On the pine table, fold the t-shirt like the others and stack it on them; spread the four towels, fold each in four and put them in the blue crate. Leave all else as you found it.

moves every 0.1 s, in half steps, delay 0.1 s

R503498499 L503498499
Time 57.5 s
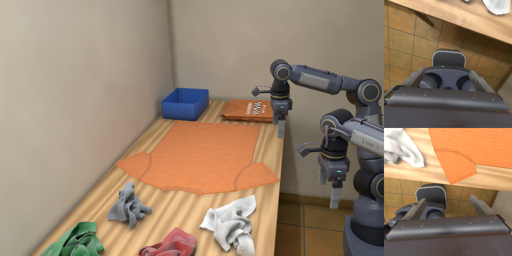C525 R574647543500600500506500600110e648611540 L593661459500600500506500600110e639609396

R503496499 L503496499
R501490498e500492500 L501490498e500492500
R501482498e500482500 L501482498e500482500
R501472498e500470500 L501472498e500470500
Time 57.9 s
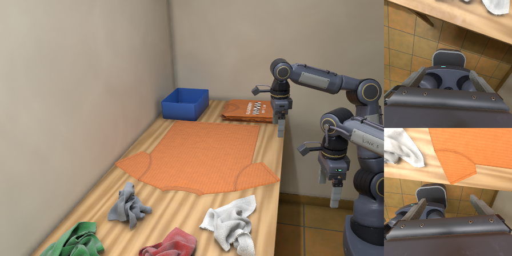C525 R574645542500600500506500600110e648610540 L593659459500600500506500600110e639607396

R503464499e500462500 L503464499e500464500
R503454499e500458500 L503456499e500458500
R503448499e498456499 L503450499e500456500
R501442498e496454500 L501444498e499454502
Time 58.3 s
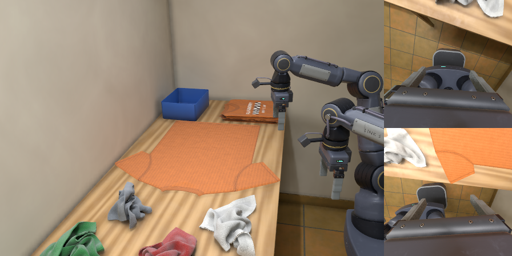C525 R574636543500600500506500600110e648601540 L593651459500600500506500600110e639599396

R501446498e496454500 L501446498e499454502
R501454498e500456500 L501454498e500456500
R503456499e500456500 L503456499e500456500
R503454499e500456500 L503456499e500456500
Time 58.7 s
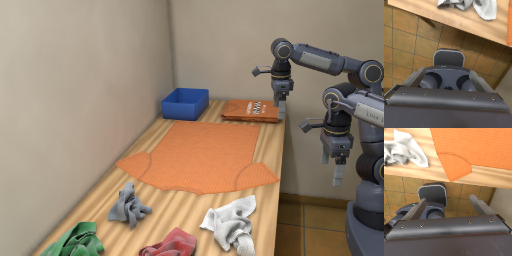C525 R574626542500600500506500600110e648592540 L593641458500600500506500600110e639590396

R503456499e500456500 L503456499e500456500
R503456499e500456500 L503456499e500456500
R503454499e500456500 L501454498e500456500
R501454498e500456500 L501454498e500456500
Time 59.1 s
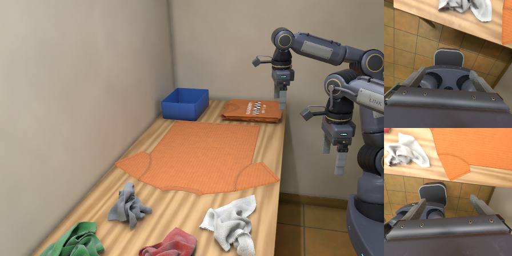C525 R574616543500600500506500600110e648583540 L593631459500600500506500600110e639581396

R501458498e500456500 L501458498e500456500
R501454498e500456500 L503456499e500456500
R503456499e500456500 L503456499e500456500
R503454499e500456500 L503454499e500458500
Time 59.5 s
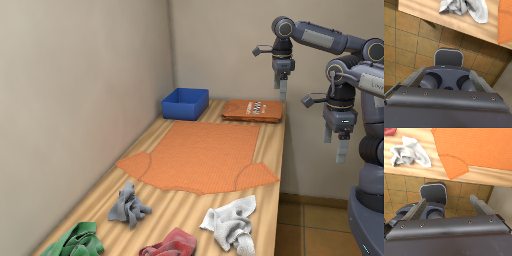C525 R574607543500600500506500600110e648574540 L593622459500600500506500600110e639571396

R503456499e500456500 L503458499e500458500
R501454498e500456500 L503456499e500456500
R502456497e500456500 L501456498e500456500
R504456498e500456500 L501454498e500456500
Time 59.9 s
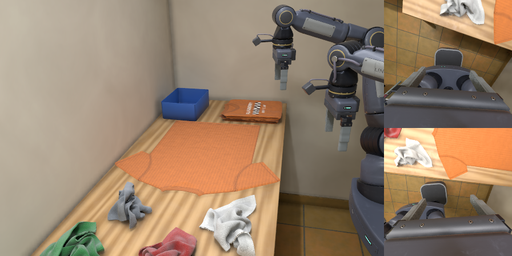C525 R574598543500600500506500600110e648565540 L593613459500600500506500600110e639562396

R503456499e500456500 L501456498e500456500
R503454499e500456500 L503456499e500456500
R501454498e500456500 L503454499e500456500
R501454498e500456500 L503456499e500456500
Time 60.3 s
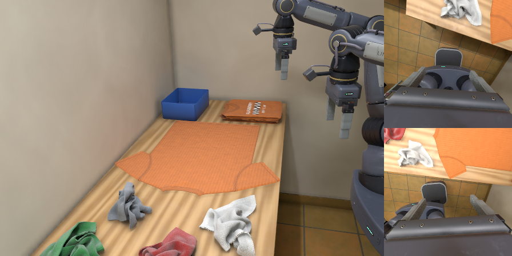C525 R574589543500600500506500600110e648556540 L593604459500600500506500600110e639553396

R503454499e500456500 L503456499e500456500
R503454499e500456500 L501456498e500456500
R504458498e502458501 L504458498e500458500
R503464499e502458501 L504464498e501458498
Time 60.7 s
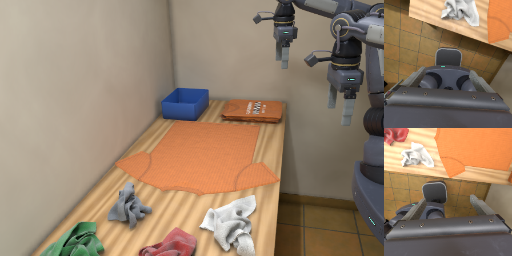C525 R574580543500600500506500600110e648547540 L593594459500600500506500600110e639544396

R503472499e504462500 L503472499e501462498
R501482498e503474499 L501482498e500474500
hold
hold
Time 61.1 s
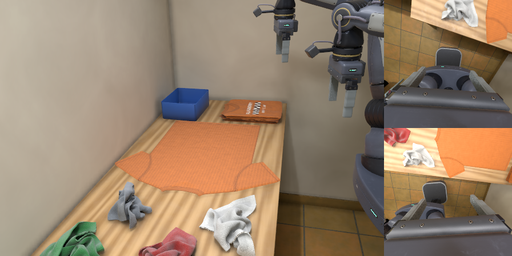C525 R574577543500600500506500600110e648541540 L593592459500600500506500600110e639539396

L503496499
R504496498
hold
hold
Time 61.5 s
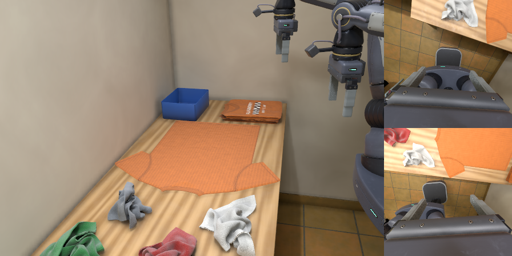C525 R574577543500600500506500600110e648541540 L593591459500600500506500600110e639539396

B501497499
B503490498
B506481496
B508473494
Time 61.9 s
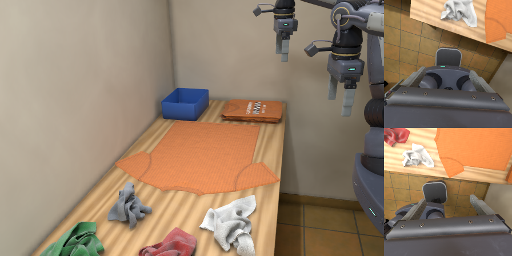C525 R573576546500600500507500600110e648541544 L592591462500600500507500600110e638539400

B510466492
B512459491
B514452490
B516445488
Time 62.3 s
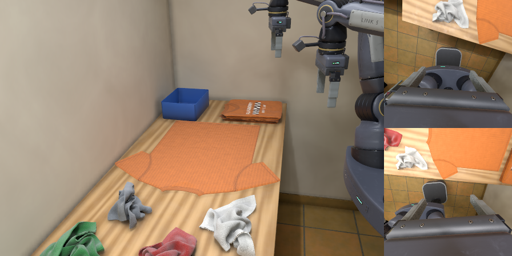C525 R572577565500600500509500600110e646541561 L588591481500600500509500600110e633539417

B518440487
B519437486
B519434485
B520430485
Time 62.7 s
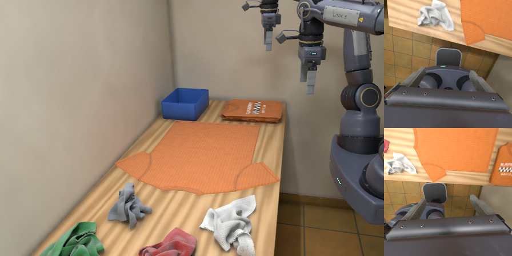C525 R570577596500600500513500599110e644541588 L583591511500600500513500599110e625539445

B521428484
B521427484
B520429484
B520431485
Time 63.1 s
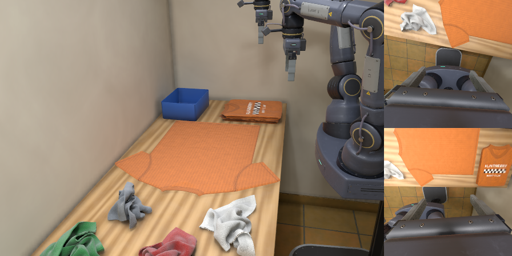C525 R570577631500600500518500598110e644541619 L579591545500600500518500598110e618539477

B520432485
B520433485
B518439487
B516444488
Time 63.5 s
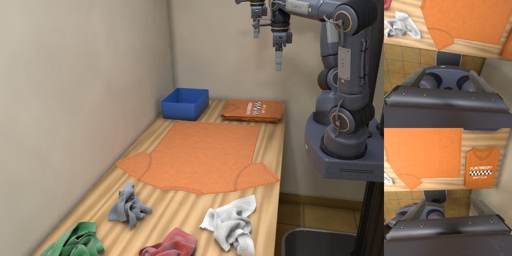C525 R571577663500600500522500598110e644541648 L577591577500600500522500598110e613539507

B514450489
B513455490
B511463492
B509470493
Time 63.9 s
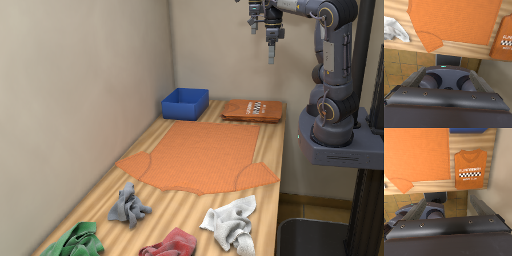C525 R573577685500600500525500597110e645541668 L576591599500600500525500597110e610539528

B507478495
B504486497
hold
hold
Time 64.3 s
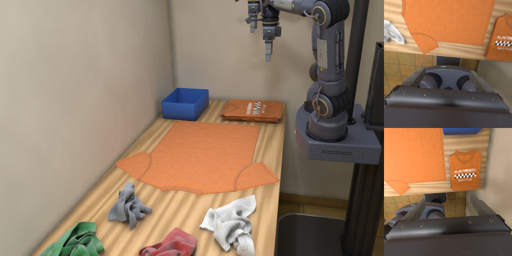C525 R573577692500600500525500597110e646541675 L576591606500600500526500597110e609539535

hold
hold
hold
hold
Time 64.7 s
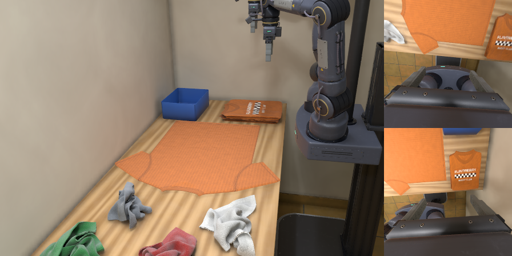C525 R573577692500600500525500597110e646541674 L576591605500600500526500597110e609539535

hold
hold
R503514495 L499514487
R505532492500500500494 L496528473500500500494
R506550487 L493544460
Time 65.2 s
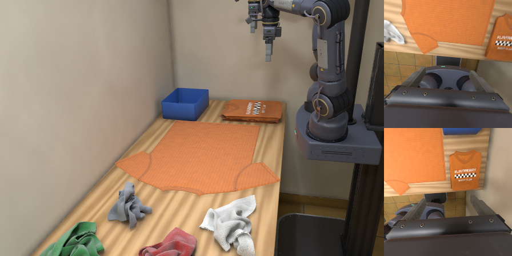C525 R573579691500600500525500597110e647541674 L575593604500600500526500597110e610539533

R507562485500500500488 L489556450499500497488
R508576484 L487570442
R508582484500500500494 L487576439499500497494
R509586482 L488578438
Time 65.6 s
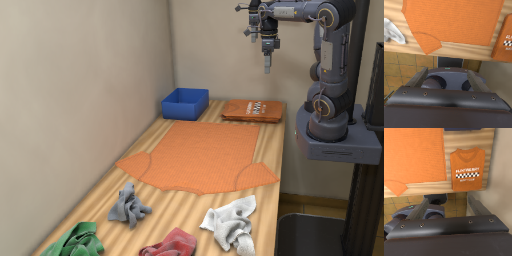C525 R574595688501600500525500597093e651541674 L572608592502600500526500597093e613540527

R507590481502500501494 L487580439499500497494
R506590483 L489580443
R508594484499502502494 L489584443499502497494
R507594485 L490584446
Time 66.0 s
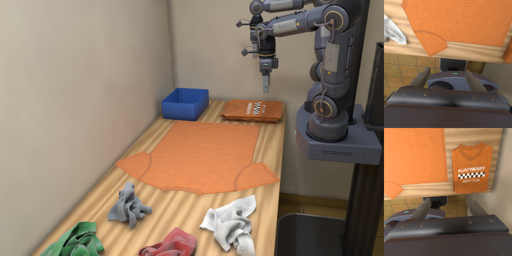C525 R575612685500600500526499597081e652541675 L570623582504600499526500597081e614541524

R507596485500500500494 L490586449498500499494
R507596485 L493586452499500497500
R506598487500500500494 L493586455499500497494
R506600487 L494588458499500497500
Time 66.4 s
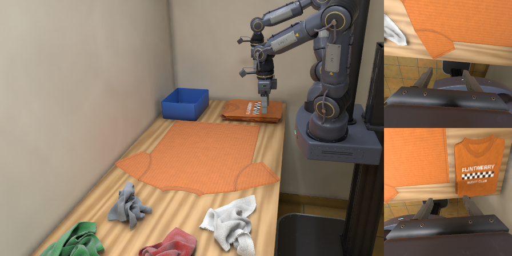C525 R576632682501600500526500597069e646542675 L567641572506600499526499596069e610541527

R503600488499500502494 L496588462498500499494
R503598488 L497588465498500499500
R504598491502502501496 L498586470498500499496
R504600491 L501588472
